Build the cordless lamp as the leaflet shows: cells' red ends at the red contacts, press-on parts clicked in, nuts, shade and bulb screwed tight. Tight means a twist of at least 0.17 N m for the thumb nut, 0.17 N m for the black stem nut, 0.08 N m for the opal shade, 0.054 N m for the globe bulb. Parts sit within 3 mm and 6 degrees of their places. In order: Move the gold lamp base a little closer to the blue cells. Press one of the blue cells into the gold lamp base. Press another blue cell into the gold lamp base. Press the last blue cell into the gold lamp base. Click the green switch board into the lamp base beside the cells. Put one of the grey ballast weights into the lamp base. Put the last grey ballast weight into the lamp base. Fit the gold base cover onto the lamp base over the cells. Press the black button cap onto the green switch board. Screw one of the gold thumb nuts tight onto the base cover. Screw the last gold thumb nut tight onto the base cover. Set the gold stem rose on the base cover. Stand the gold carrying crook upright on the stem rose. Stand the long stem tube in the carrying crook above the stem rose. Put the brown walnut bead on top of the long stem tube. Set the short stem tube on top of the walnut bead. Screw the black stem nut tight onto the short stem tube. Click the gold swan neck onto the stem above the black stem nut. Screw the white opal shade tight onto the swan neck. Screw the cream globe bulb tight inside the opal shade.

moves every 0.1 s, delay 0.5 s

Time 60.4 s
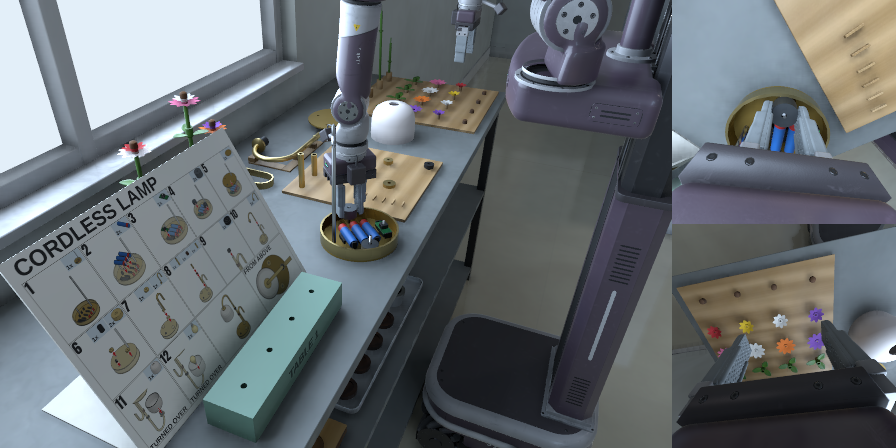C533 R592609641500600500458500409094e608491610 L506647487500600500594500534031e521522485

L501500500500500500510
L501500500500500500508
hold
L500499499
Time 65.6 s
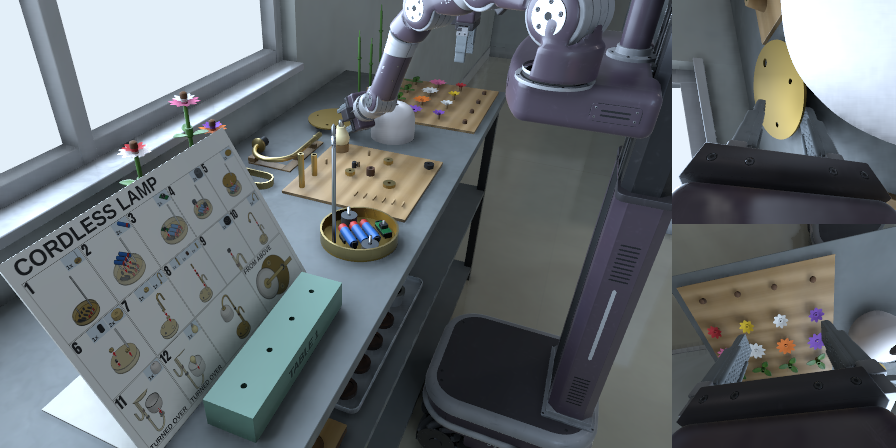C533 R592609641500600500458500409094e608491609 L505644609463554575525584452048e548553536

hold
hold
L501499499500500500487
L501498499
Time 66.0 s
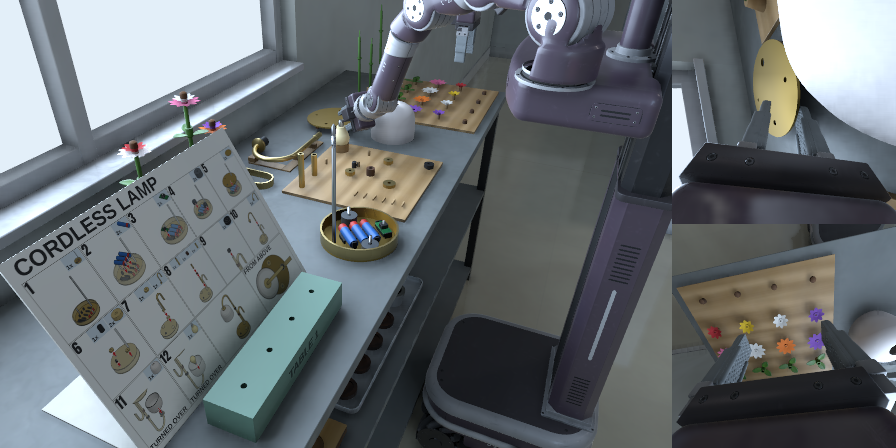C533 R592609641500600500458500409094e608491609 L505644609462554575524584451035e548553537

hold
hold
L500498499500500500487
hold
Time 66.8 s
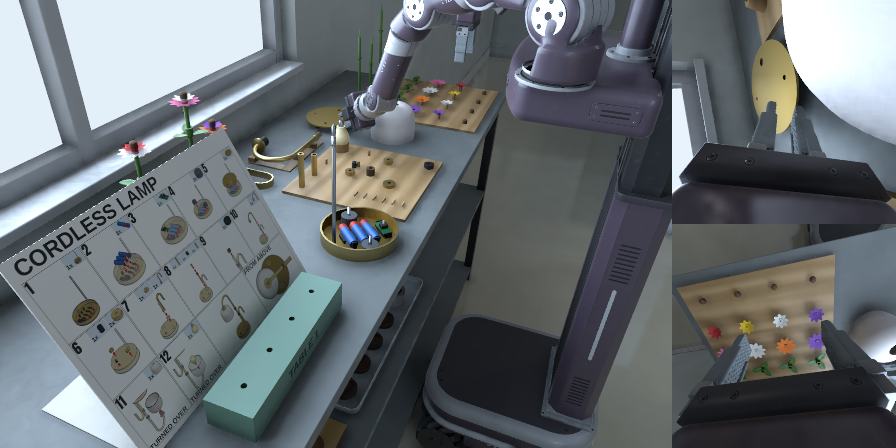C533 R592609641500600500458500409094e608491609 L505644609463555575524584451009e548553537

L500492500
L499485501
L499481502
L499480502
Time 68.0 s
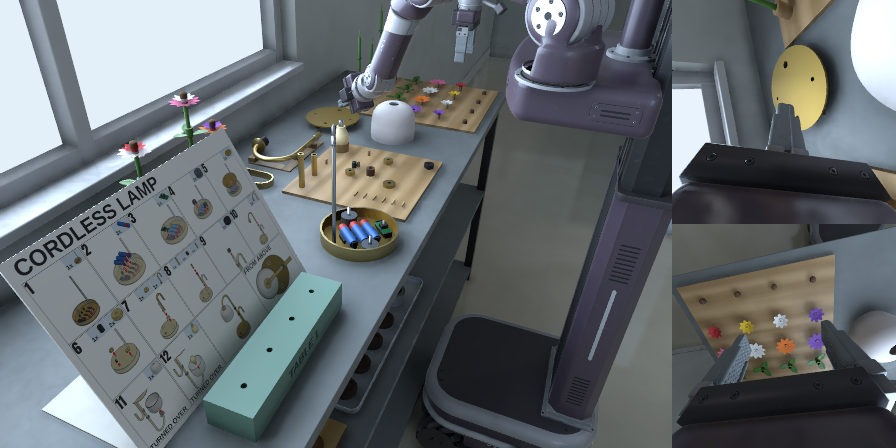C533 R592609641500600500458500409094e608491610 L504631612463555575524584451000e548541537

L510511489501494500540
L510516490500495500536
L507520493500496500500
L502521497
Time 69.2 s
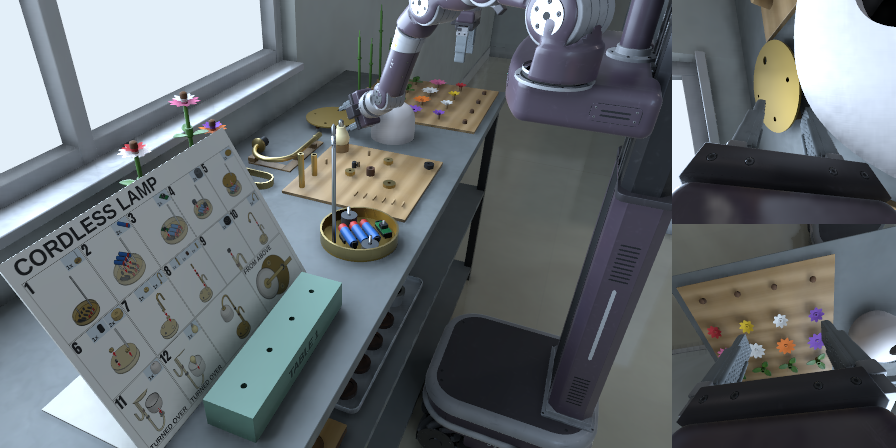C533 R592609641500600500458500409094e608491609 L507644610457554572528584454048e551553538

L496501508
L495501509500499501500
L496499508
L497499505500500500500
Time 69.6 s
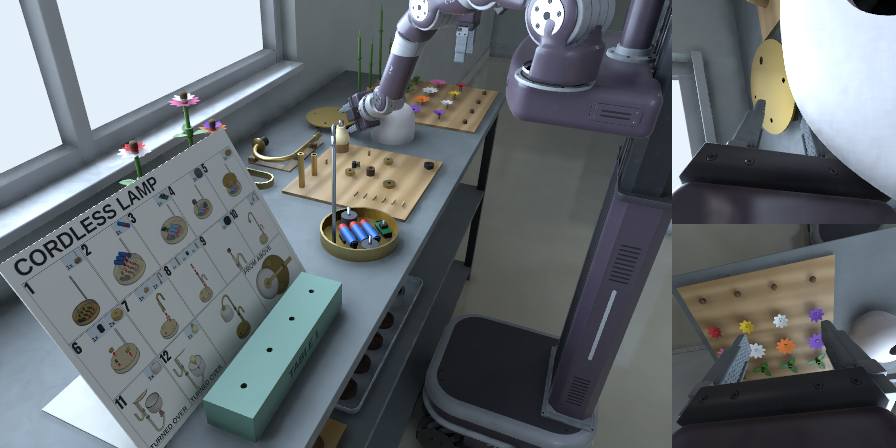C533 R593609641500600500458500409094e608491609 L507645610457554572528584454048e551553538

hold
hold
hold
L500496499500500500487
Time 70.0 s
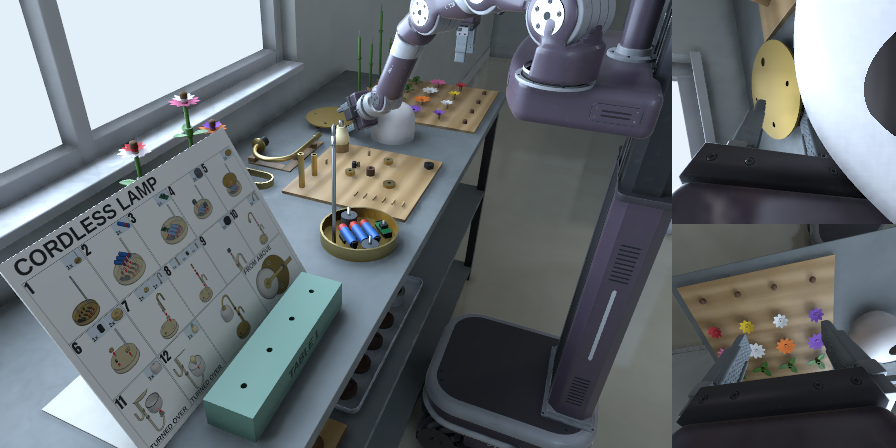C533 R593609641500600500458500409094e608491609 L505645613456554571528584454048e551556539

L500491500500500500474
L499487501
L499486501500500500487
L499484501
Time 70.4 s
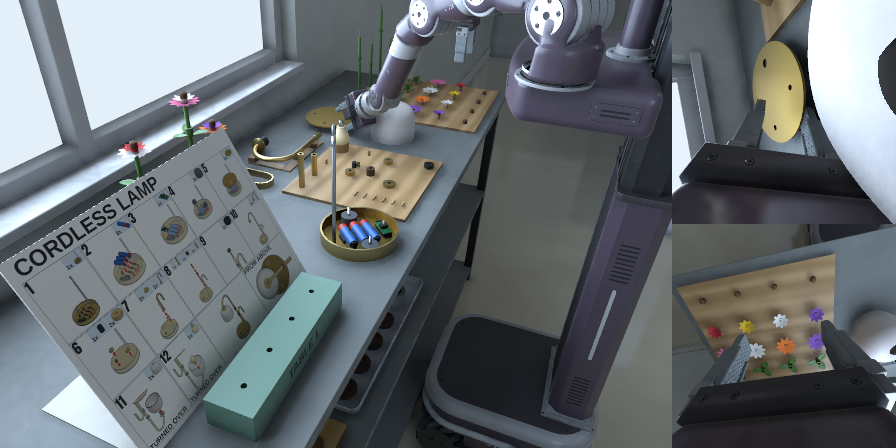C533 R592609642500600500458500409094e608491609 L504645614456554572528584453048e551557539

L499484501
L500490500
hold
hold
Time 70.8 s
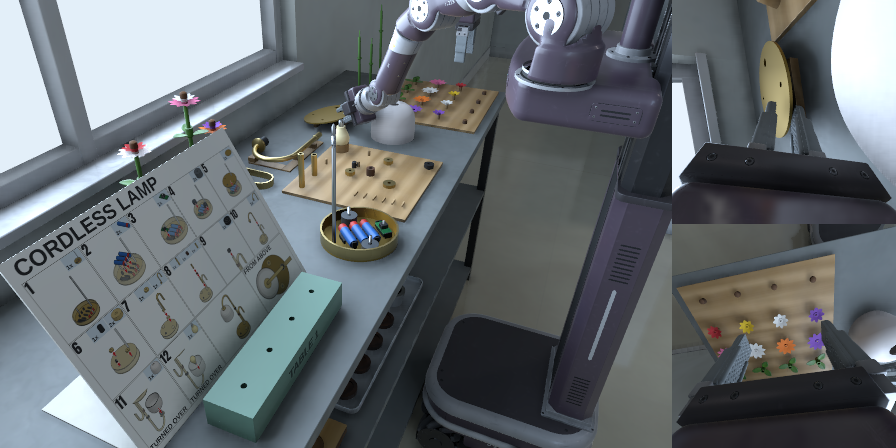C533 R592609642500600500458500409094e608491609 L504641615456554572528584453009e551553539

L500498500501500500491
hold
L500497499
L499491500
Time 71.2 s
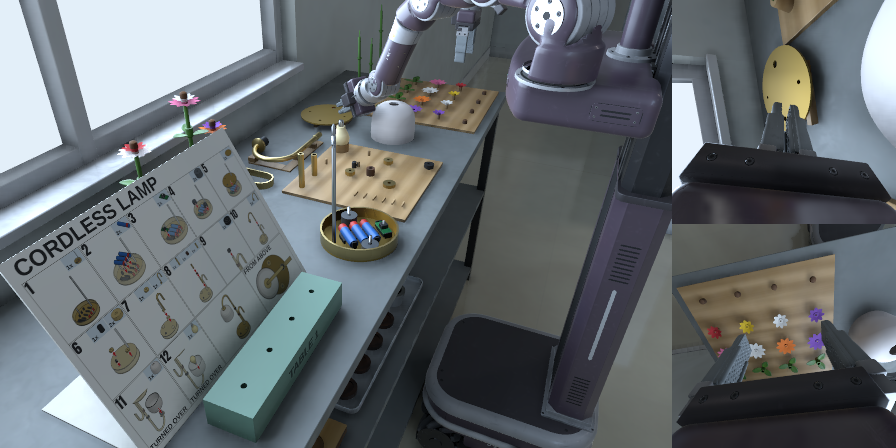C533 R593609641500600500458500409094e608491609 L504637615456555571528584453009e551549539

L498485502
L498484503
L499486503
L499491501
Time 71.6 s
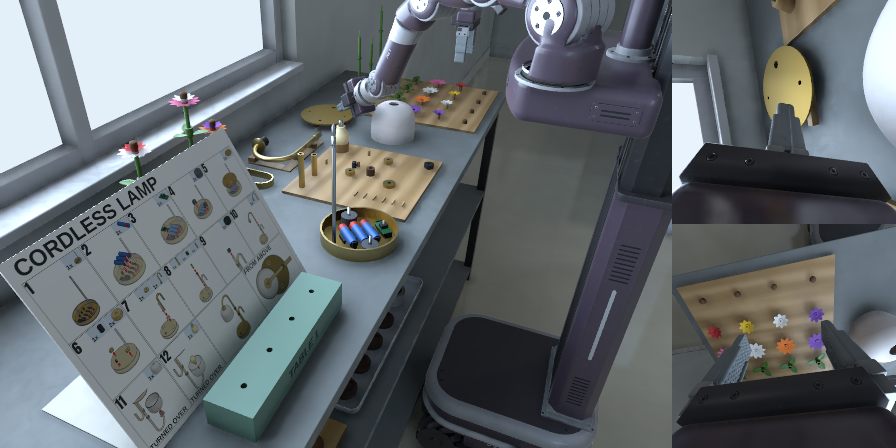C533 R592609641500600500458500409094e608491609 L504636616456554572528584454000e551549539

hold
hold
L501499499
L502498498
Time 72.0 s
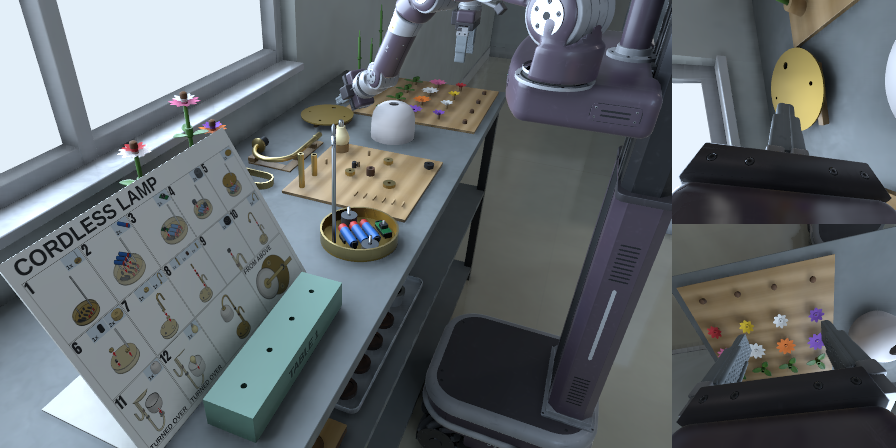C533 R593609641500600500458500409094e608491609 L503631617456554572528584454000e551545540

L506492491502500502500
L511484483505500504500
L518477472509500506500
L523473464512500507500
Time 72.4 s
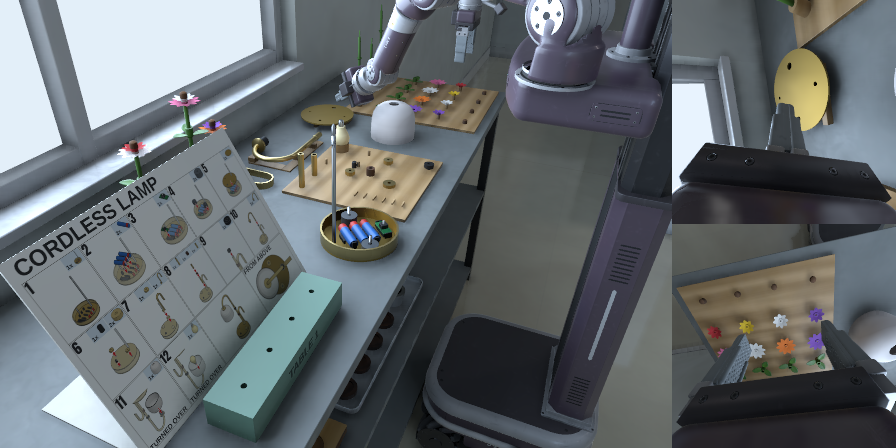C533 R592609641500600500458500409094e608491609 L502630617456554572528584454000e551544540

L524473463512500507500
L521476467511500507500
L515483476508500506500
L509489484505500504500
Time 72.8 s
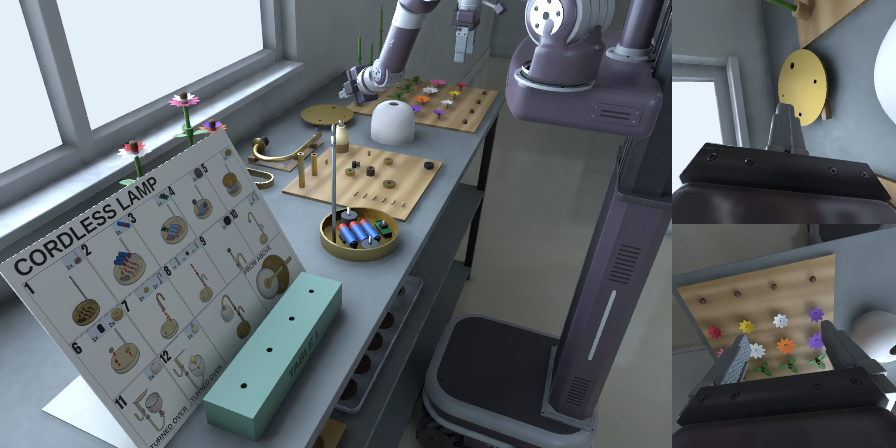C533 R592609642500600500458500409094e608491609 L506626612454549575525587458000e552540539

L505494491503500502500
hold
hold
hold
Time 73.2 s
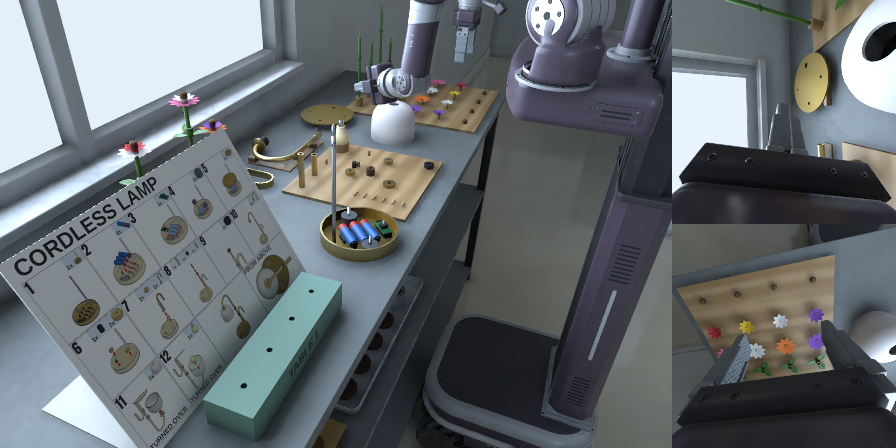C533 R593609641500600500458500409094e608491610 L516614597450530581515595474000e554530535

B499500503
B497501511
B494502523
B491503535
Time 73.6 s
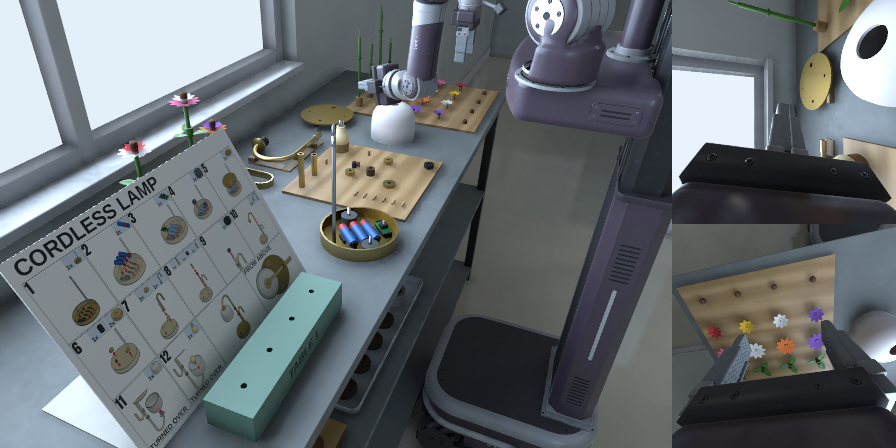C533 R592609642500600500458500409094e608491610 L517613595449527582513596476000e555530534

B488504545
B485505554
B483505562
B481505569
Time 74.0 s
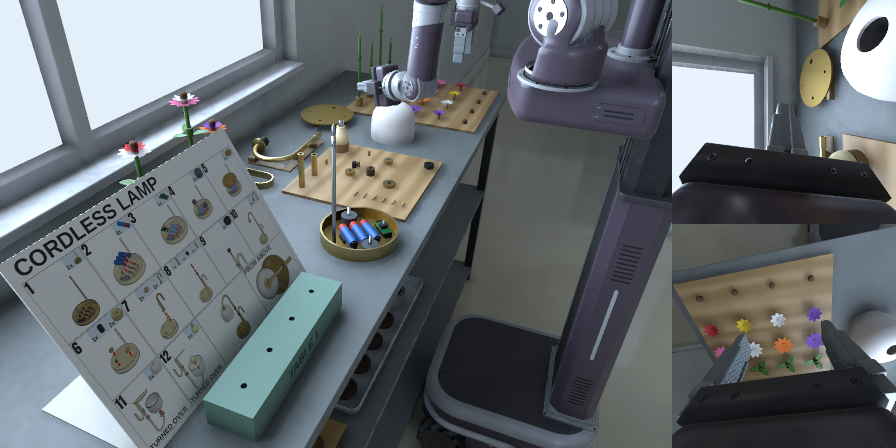C533 R589609640500600500461500408094e606491608 L515613590447527580514596477000e555530531

B480506574
B479506576
B479506576
B480506574
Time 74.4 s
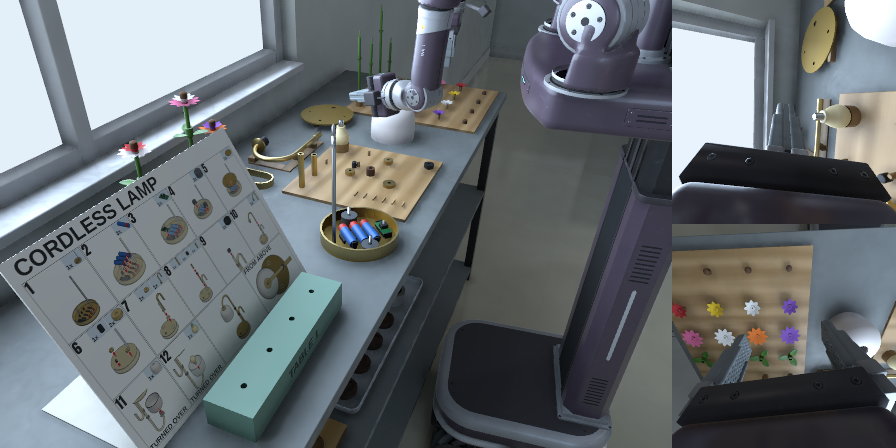C533 R576609629500600500474500403094e599491602 L510613571436527572517596479000e557530519

B481506570
B482505565
B484504558
L501499500 B487504550
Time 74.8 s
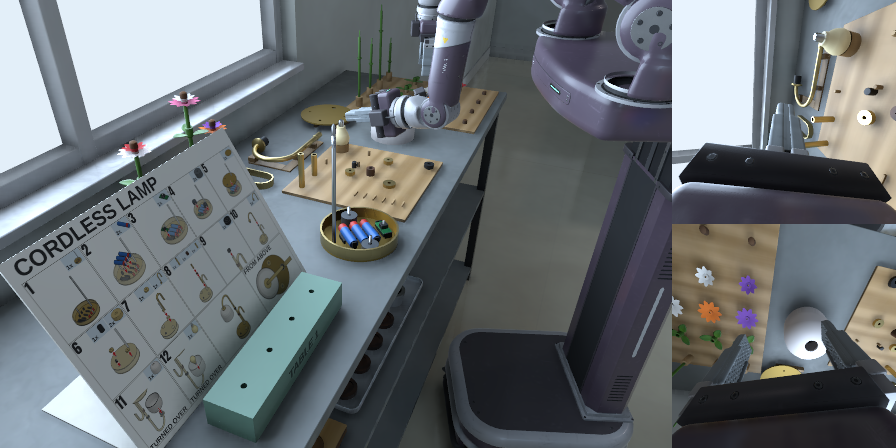C533 R556609606500600500499500400094e584491584 L507613533420527554522596484000e566530493

B490504539
B493503527
B496501516
B498500508
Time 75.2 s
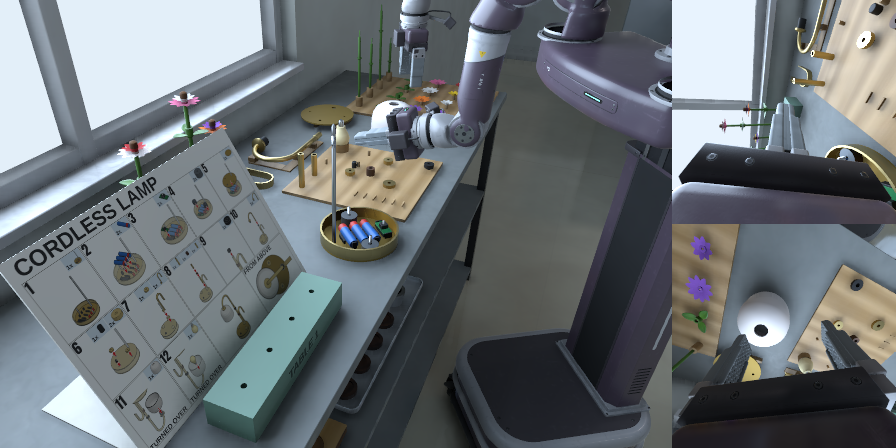C533 R546609588500600500517500402094e578491572 L511613506412527538524596488000e575530480

B501498509
B503494519
B505491533
B506489544
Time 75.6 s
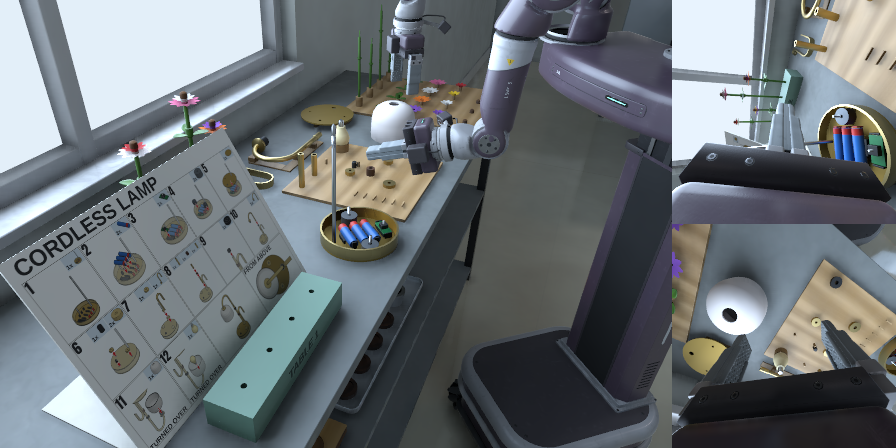C533 R542609575500600500528500404094e574492561 L516613490408527528525596491000e584530470

B508486554
B509484562
B510483568
B511482573
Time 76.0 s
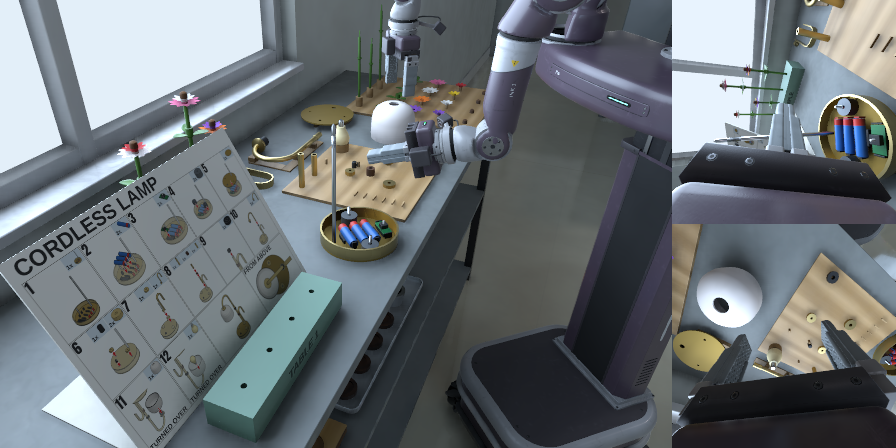C533 R537609572500600500532500405094e572492560 L515613486407527524526596492000e584530468

B512481576
B512481575
B511481574
B511482571
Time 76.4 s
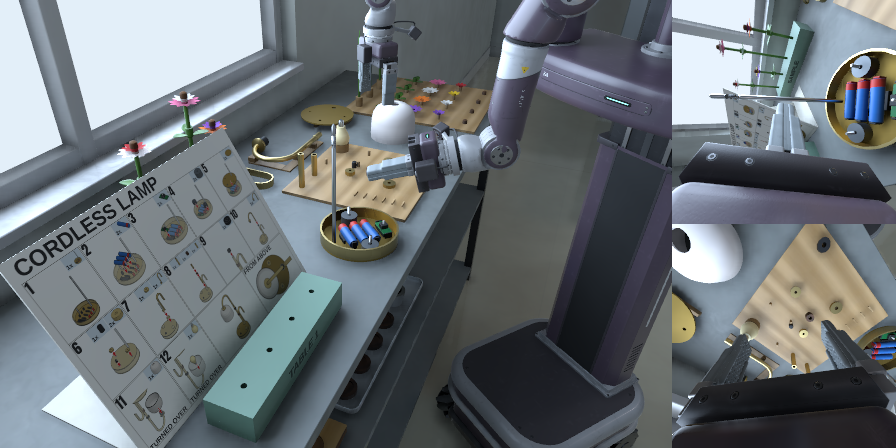C533 R521609556500600500548500412094e558492551 L514613467404527508527596496000e585530462

B510484564
B508486556
B507488548
B506490538
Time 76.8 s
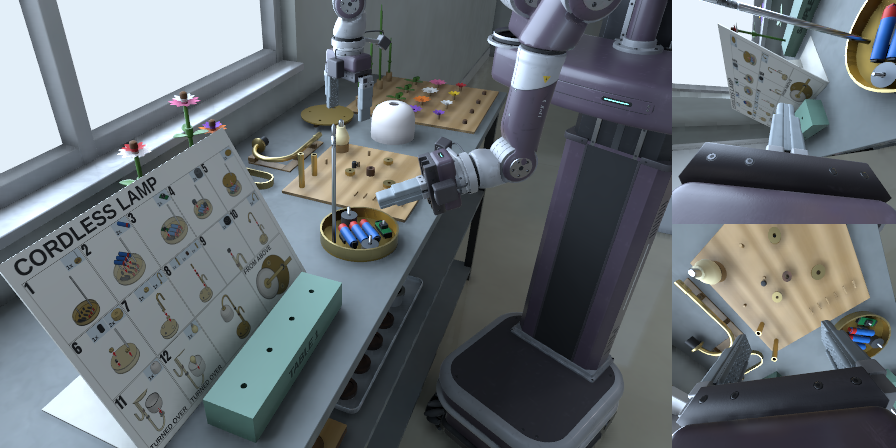C533 R504609530500600500567500426094e542491534 L518613442405527486527596503000e588530454

B504493526
B502496514
hold
hold
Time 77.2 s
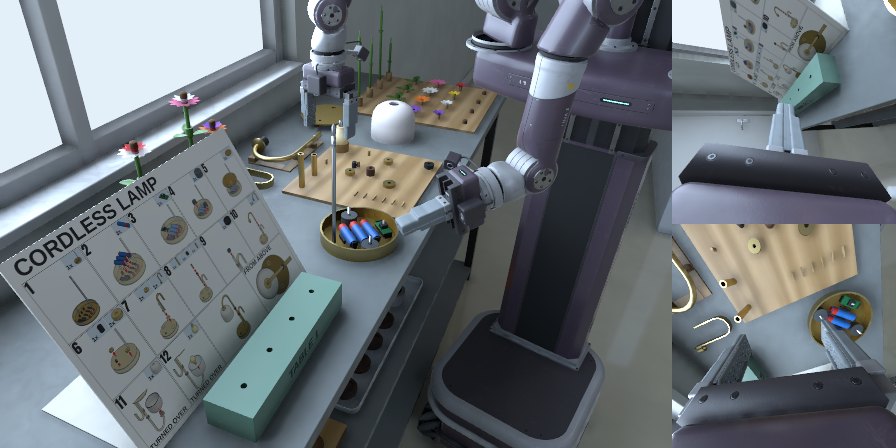C533 R495609507500600500580500440094e531491517 L525613423409527468526596508000e592530447

hold
hold
hold
R501501500 L501501500
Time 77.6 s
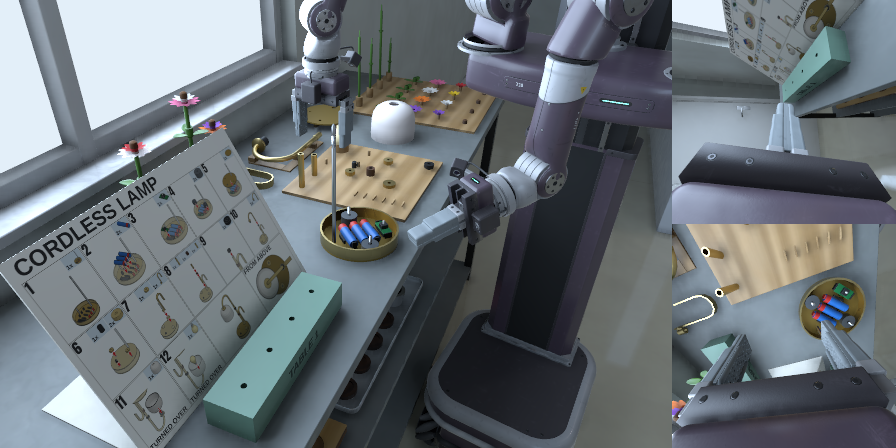C533 R493609498500600500584500445094e527491509 L528613416412527462525596509000e594530445

R502507500e500509500 L501507500e500509500
R502516501e500518500 L502516501e500517500
R501522501e499523500 L502522501e500523500
R501524500e497524499 L501524500e499525500
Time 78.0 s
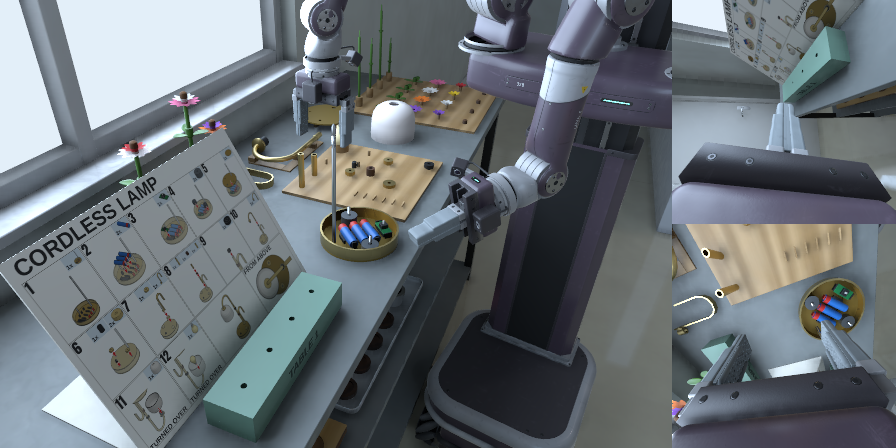C533 R493609498500600500584500445094e527491509 L528613417412527462525596509000e594530445

R501523500e498523499 L501523500e499524499
R501520500e500521500 L501520500e500521500
R501514500e503517501 L502514500e501516500
Re503509501 L502506500
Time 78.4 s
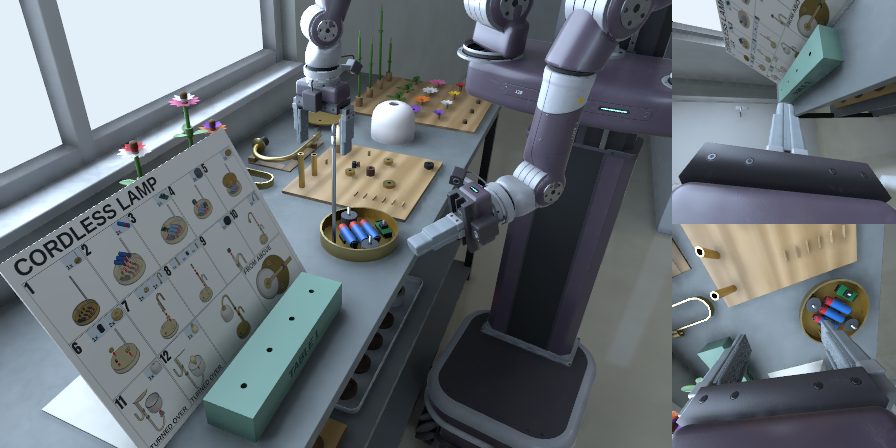C533 R493614498500600500584500445094e527495509 L528619417412527462525596509000e594534445

hold
hold
hold
hold
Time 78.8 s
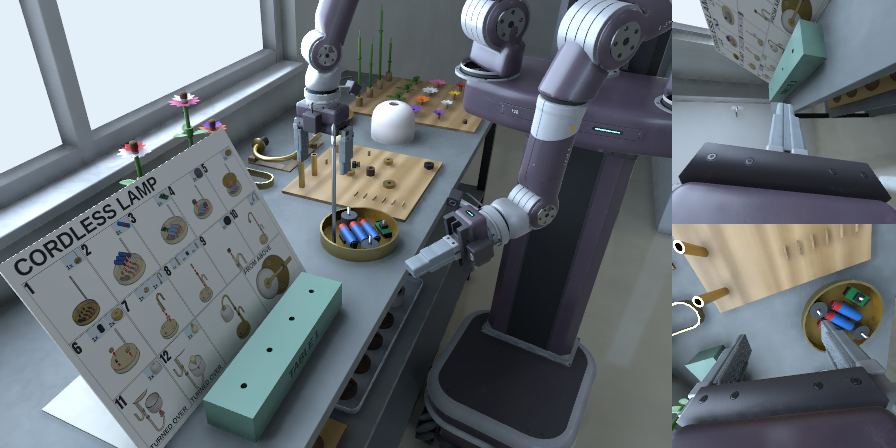C533 R493625498500600500584500445094e527507509 L528629417412527462525596509000e594546445

R500494509496506500500
R499488520492512501500 L501499501
R497484530488519501500
R495482538485525501460
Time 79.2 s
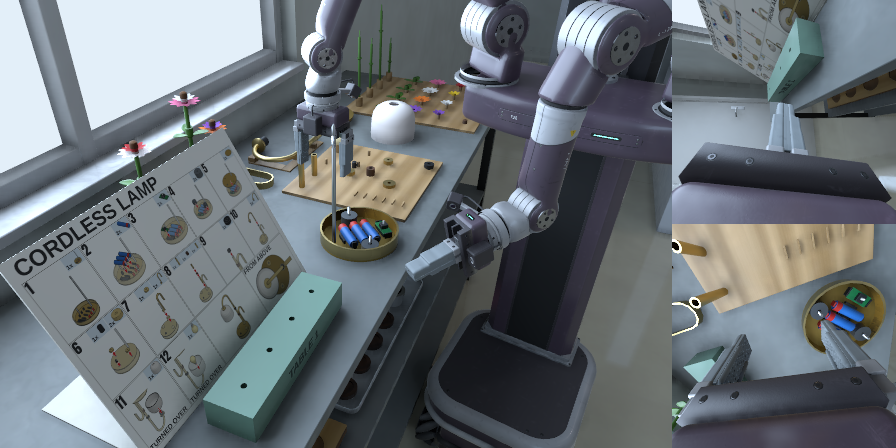C533 R493625498500600500584500445094e527508509 L528629417412527462525596509000e594547445

R493483543483528503460
R492487545483529505460
R491490546484530507500
R490492547486530508500
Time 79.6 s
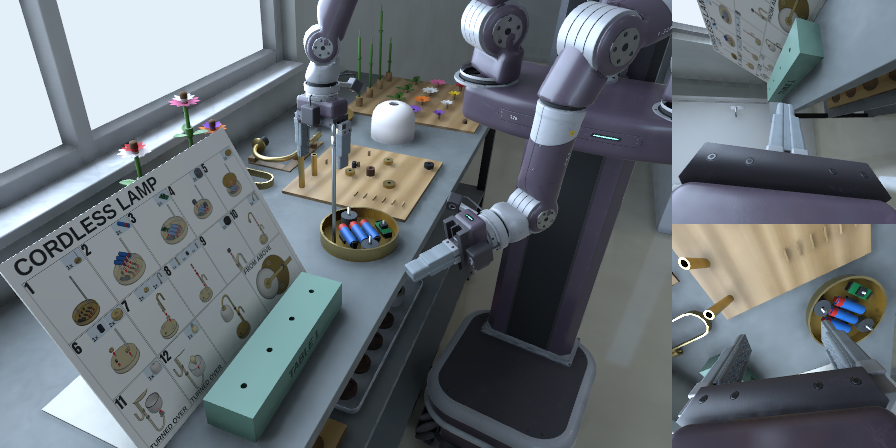C533 R492621506498599489573494432094e529504518 L528629417412527462525596509000e594547445

R490494550493529510500
R490496551501526511500
R492498548513519510500
R493500543522513508500
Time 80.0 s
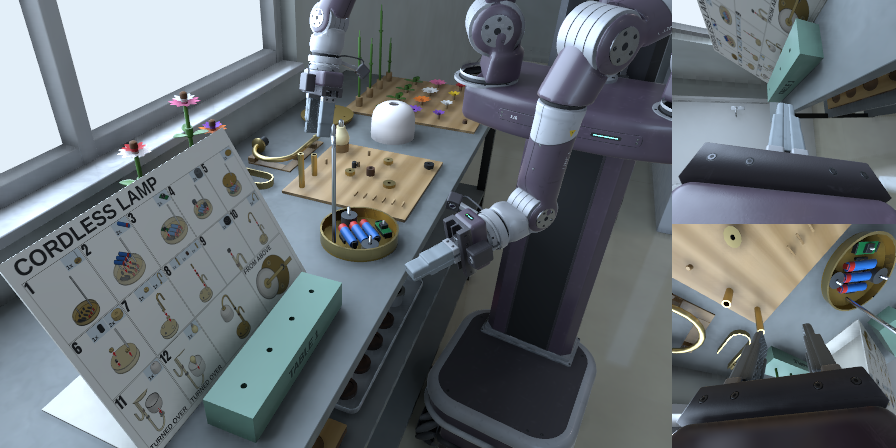C533 R488615525482593467539476411048e535503536 L528629417412527462525596509000e594547445

R496500534524509505500
R498500527523506503500
R498500522520505502500
R498500522519505501500
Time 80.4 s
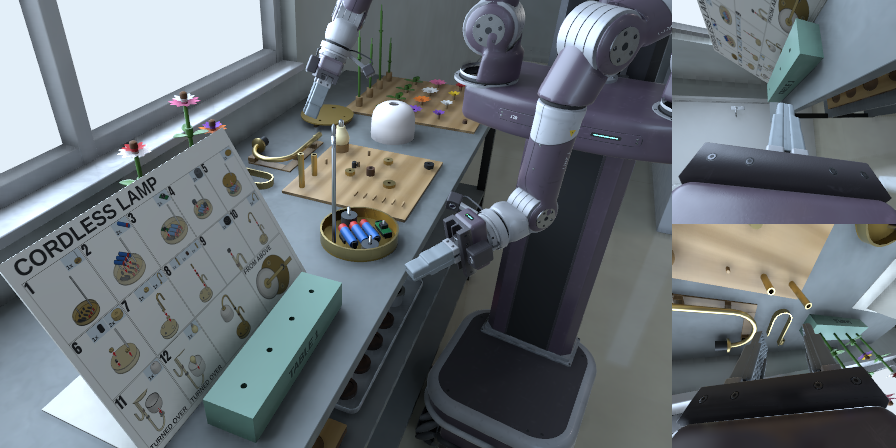C533 R483614547456588479507480402048e543505543 L528629417412527462525596509000e594547445

R498500526522507499500
R499500531525510497500e492516492
R499500535527513496500e477514496
R497500538528515495500e464517498
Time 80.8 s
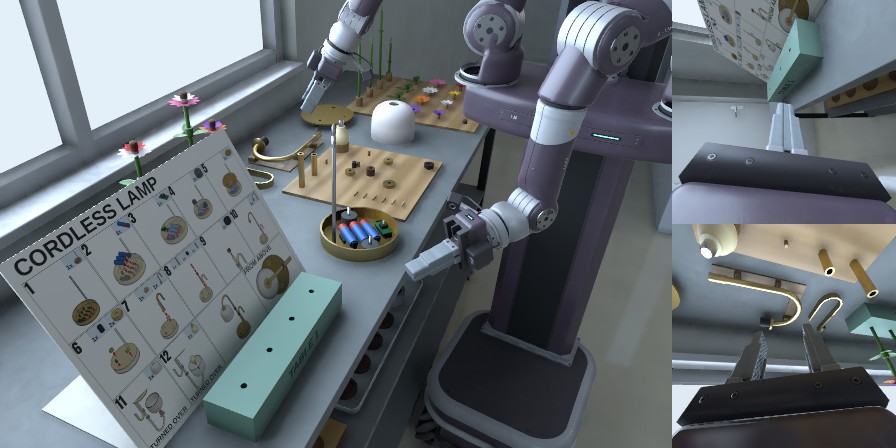C533 R482614560451587509497509400048e548508539 L528629417412527462525596509000e594547445

R498501537528517492500
R500501535526518489500
R501502533523518488500
R502503531521518487500
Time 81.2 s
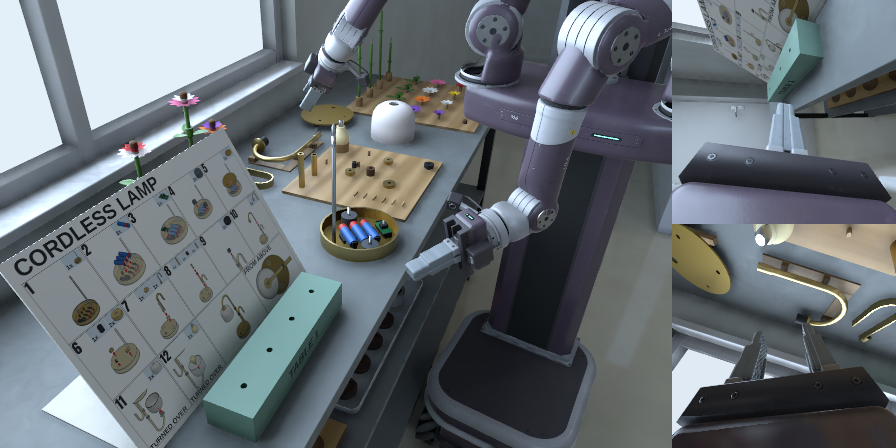C533 R481615575459578548484546413048e547516535 L528629417412527462525596509000e594547445

R503504528519518485500
R502506525517517485500
R501508523515516486500
R501510521513516487500
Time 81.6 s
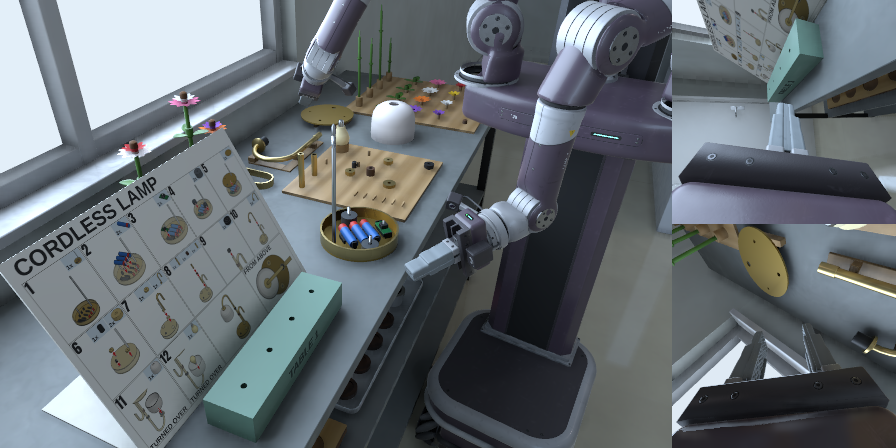C533 R481617589483560578474574437048e533524535 L528630417412527462526596509000e594547445

R501515517510513488500
R501519513508510490500
R501518506505505495500
R501514501
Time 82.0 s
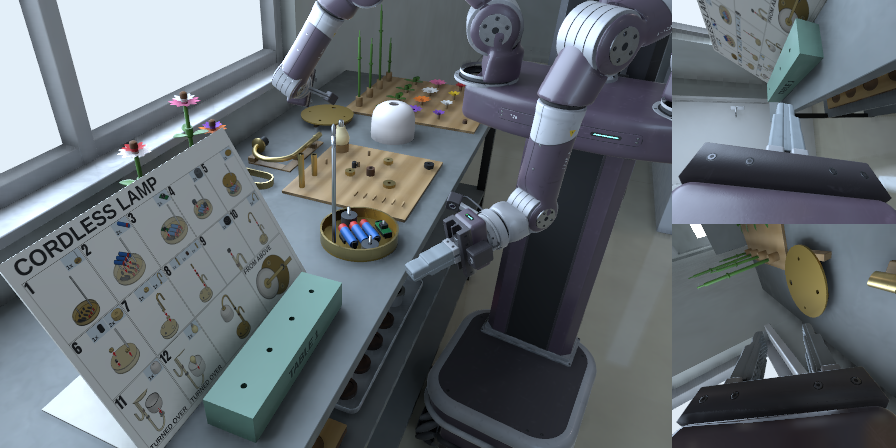C533 R482620602518538591480592465048e517542538 L528629417412527462526596509000e594547445

R500507499
hold
hold
hold
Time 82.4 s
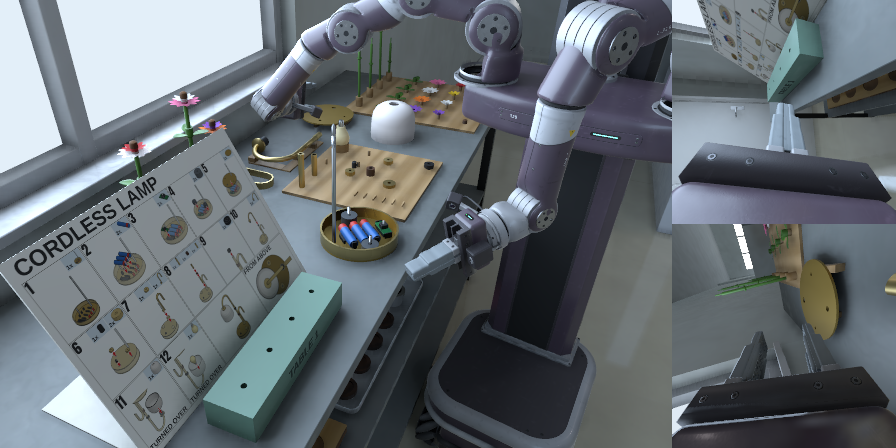C533 R483627609541522588491598480048e509566544 L528629417412527462526596509000e594547445

hold
hold
R502498500
R502497500
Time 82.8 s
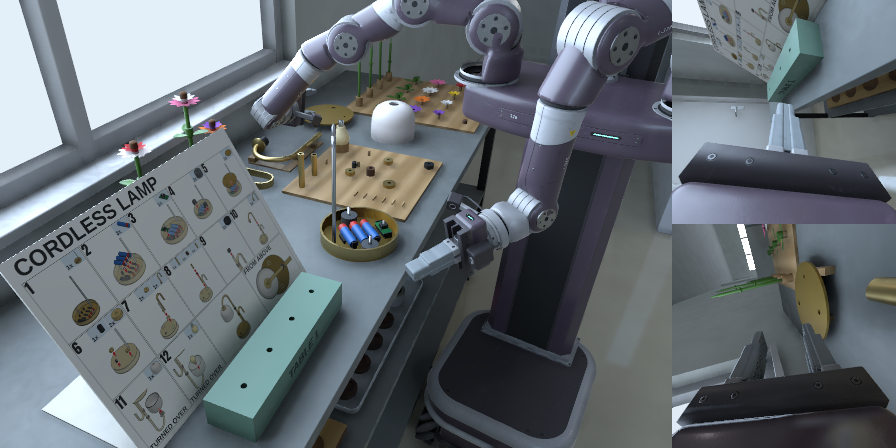C533 R483630609541521589491598481048e508572544 L528629417412527462525596509000e594547445

hold
hold
hold
R503510502
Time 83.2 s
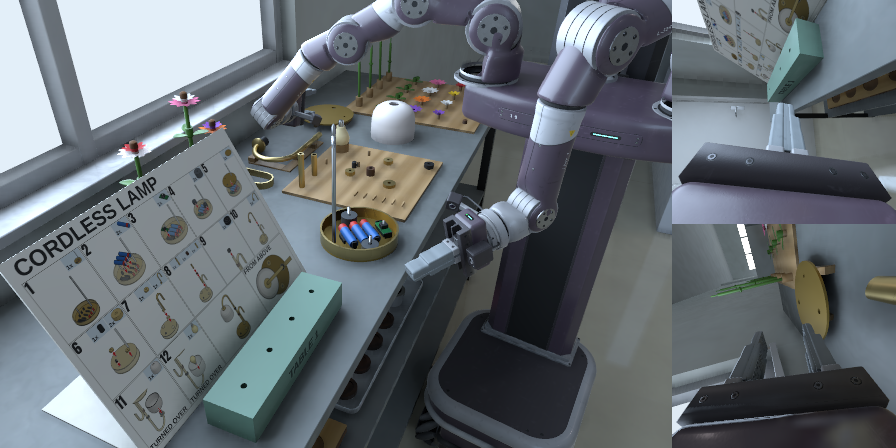C533 R483630609541521589491598481048e508572544 L528629417412527462525596509000e594547445

R504521504500501500500
R504527506
R504527507
R506520509
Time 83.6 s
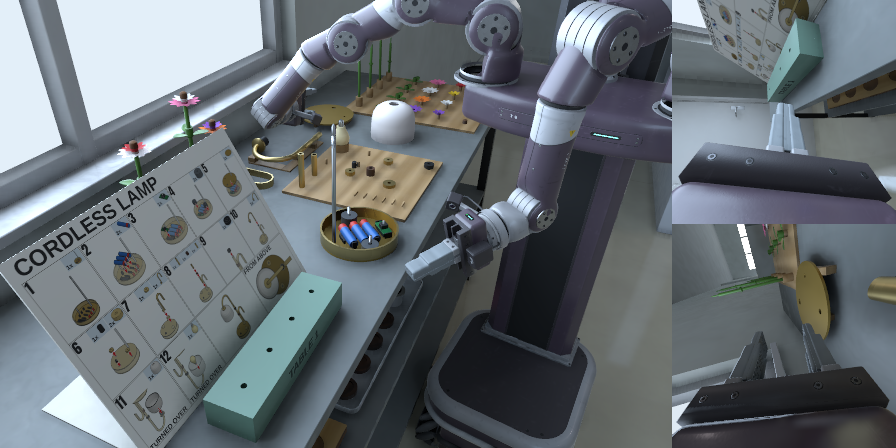C533 R483630609541521589491598481048e508571544 L528629417412527462525596509000e594547445

R507512512
R507505513
R507501511
R505499506
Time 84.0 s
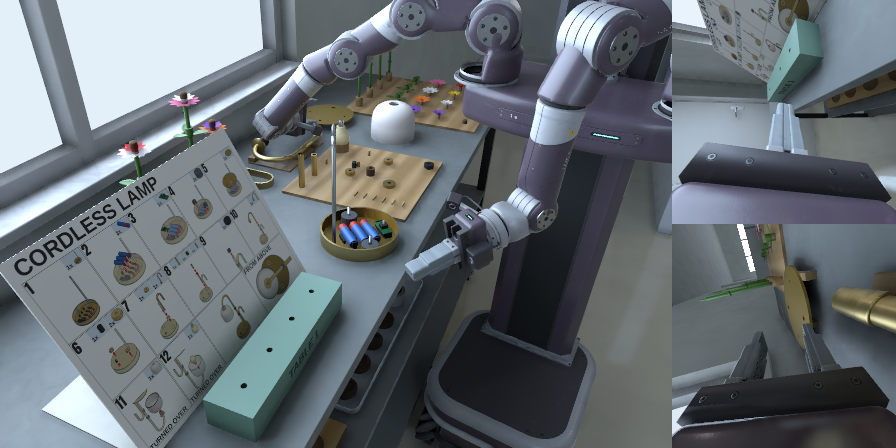C533 R484639611542521588491598481048e509580545 L528630417412527462526596509000e594547445

hold
hold
hold
R501498500500500500486
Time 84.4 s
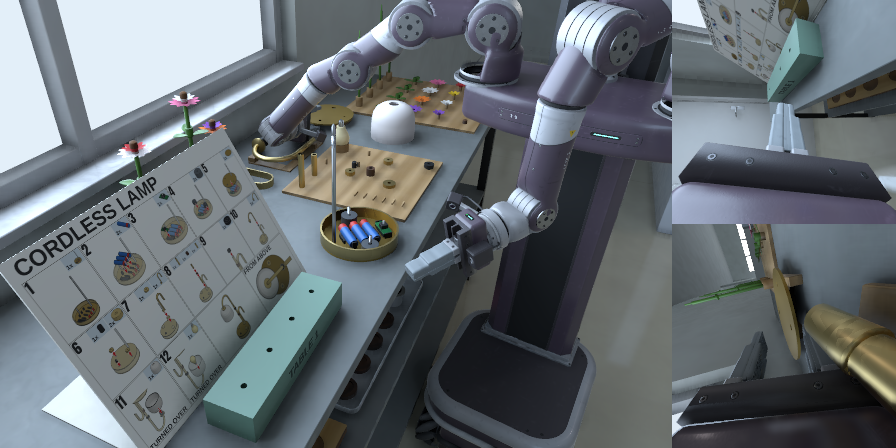C533 R486644616542521589491598481048e511587548 L528629417412527462525596509000e594547445

R501498501500500500473
R501497501
R502497500500500500488
hold
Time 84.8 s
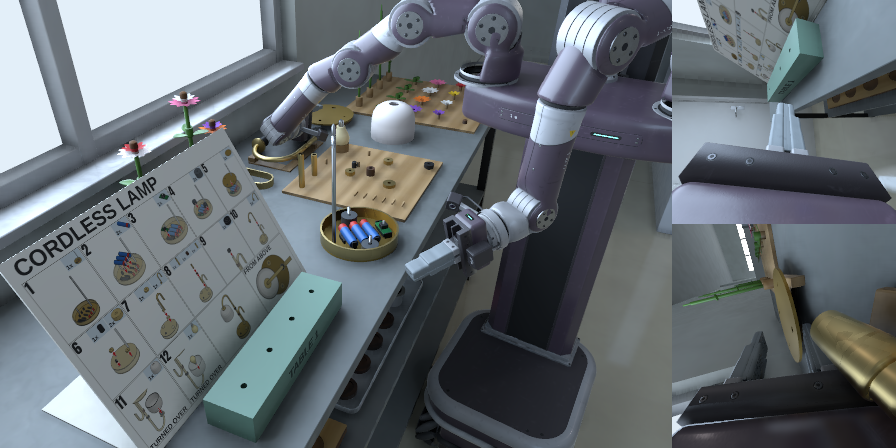C533 R487644617541521589491598481048e511586548 L528630417412527462525596509000e594547445

R501498500
R501498500500500500491
hold
hold
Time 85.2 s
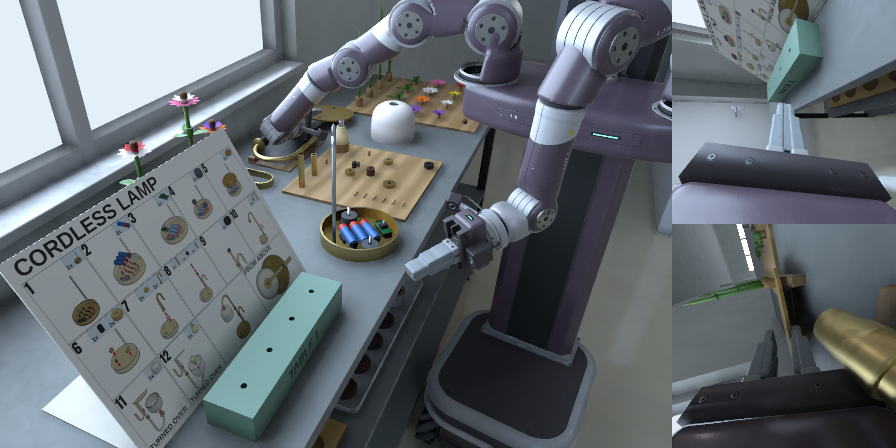C533 R487644617542521589491598481009e511586548 L528629417412527462525596509000e594547445

hold
hold
R502487500
R503474498
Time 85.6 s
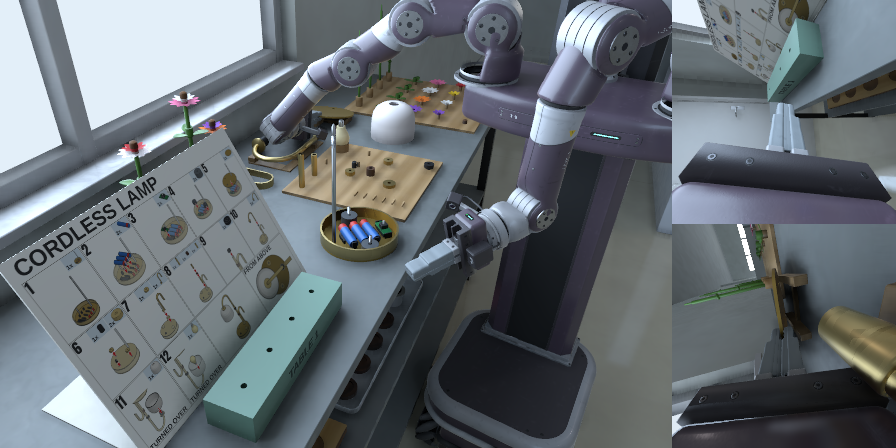C533 R487644617541521589492598481003e511586548 L528629417412527462525596509000e594547445

R507462491501498500500
R514458482501495500500
R521461472501492500500
R526468466501491500500
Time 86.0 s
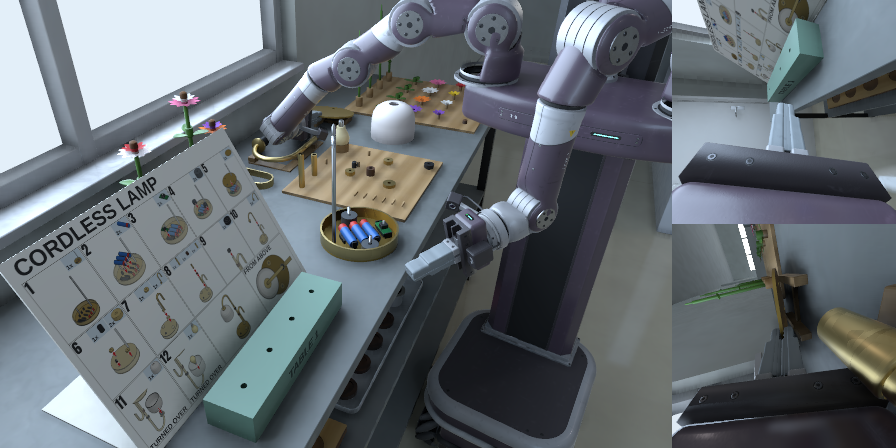C533 R487643617541520589492598481003e511586548 L528630417412527462525596509000e594547445

R529472463501490500500
R529473463501490499500e525464473 Le501500501
R528473463501490499500
R528474464501490500500
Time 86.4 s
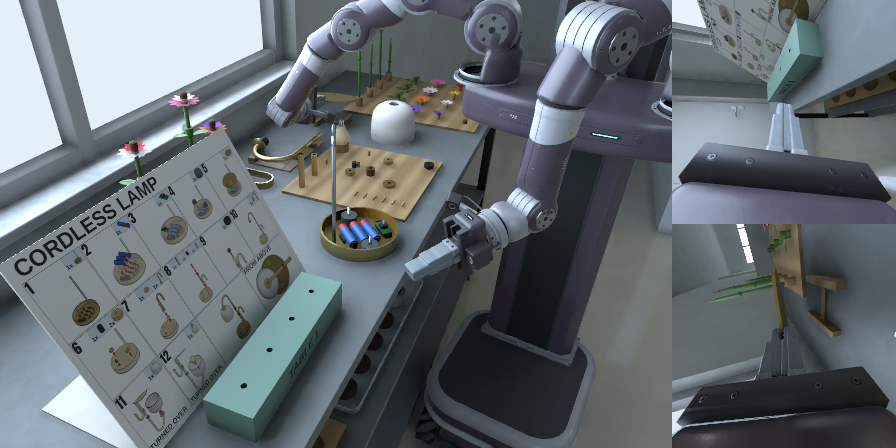C533 R490628611535521591492598480003e511566546 L528629417412527462525596509000e594547445

R526476467501491500500
R522479471501492500500
R516484479501495500500
R511489487501497500500
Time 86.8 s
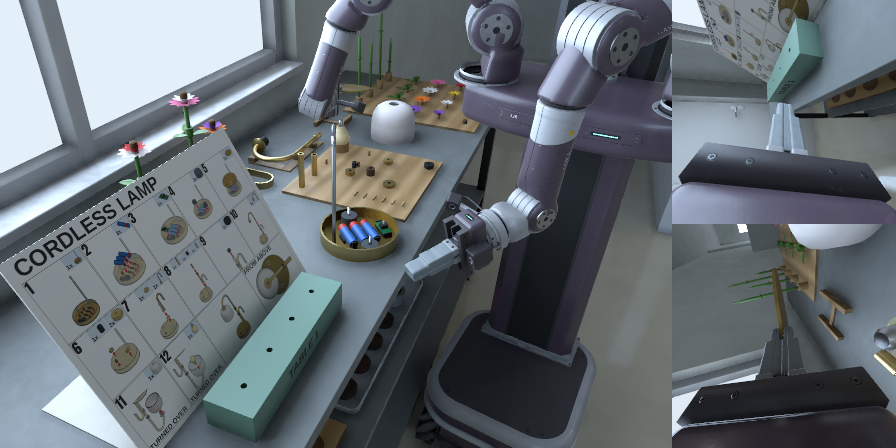C533 R503616593517521596497598479003e522541532 L528630417412527462525596509000e594547445

R506494494
hold
hold
B499500499
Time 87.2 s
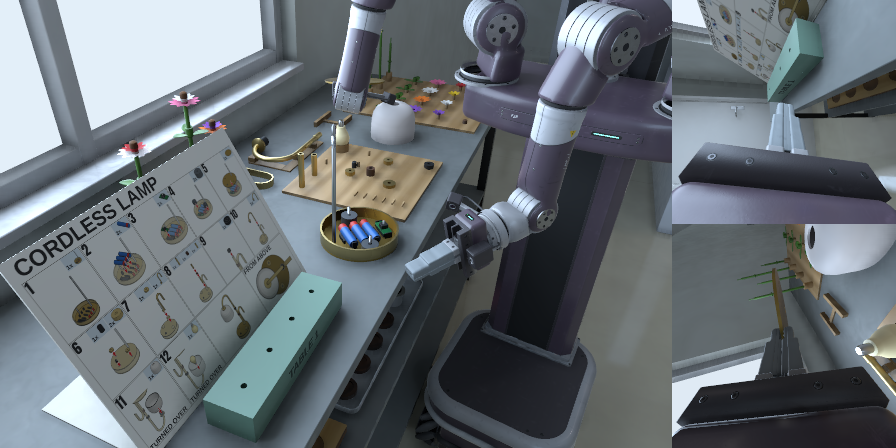C533 R512608581506521598499598479003e529531525 L528630417412527462525596509000e594547445

B492501490
B478504474
R503498503501500500500 B463506457
B453508445
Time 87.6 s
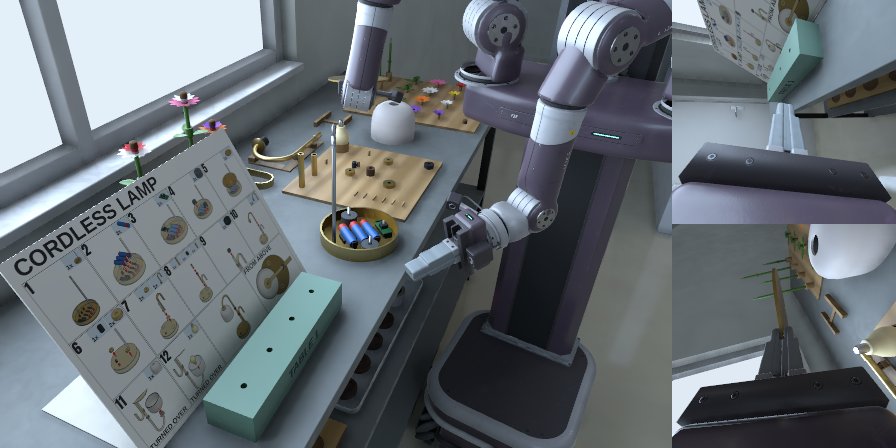C533 R514606578504521598499598479003e532529522 L528630417412527462525596509000e594547445

B450509440
B452509442
B460507452
R498498495 B472505466
